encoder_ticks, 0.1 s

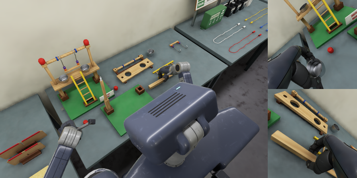R joints 71 36 -40 89 39 -81 -21, 478 -462 38, 0 0 -100, 100 -3 0, 17, tips 15 28 124, 24 61 125, 7 61 125, -10 40 63, -21 39 57. L joints 64 67 -82 126 45 -88 54, 434 204 129, 0 0 -100, -100 -1 0, 52, tips 15 -13 124, 23 -80 125, 7 -79 125, -10 -42 56, -22 -42 51. Torso joints 592. Base. Camera -3 152 951, 47 -35 -81, -60 -80 -1
2856,2453,1593,3061,2489,1127,1805,17,15,28,124,24,61,125,7,61,125,-10,40,63,-21,39,57,2776,2815,1112,3478,2555,1051,2657,52,15,-13,124,23,-80,125,7,-79,125,-10,-42,56,-22,-42,51,592,0,0,2048

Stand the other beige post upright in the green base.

2861,2476,1593,3134,2487,1063,1840,2,16,42,121,23,54,123,6,54,122,-10,40,61,-20,39,54,2777,2815,1112,3479,2555,1051,2656,37,16,-27,123,23,-72,124,7,-73,124,-10,-43,56,-21,-41,51,592,0,0,2048
